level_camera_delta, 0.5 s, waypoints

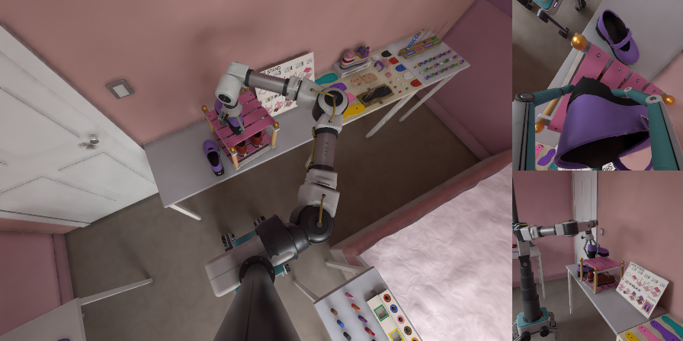R -105 855 582, -1 98 19, -56 -16 81, 72, tips 0 -57 199, 31 17 199, -31 17 200. Base. Camera 1162, 0 93 36, 100 0 0

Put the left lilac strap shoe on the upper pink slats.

R500517500502500500485t500523498i473486492m526485493 B500500500
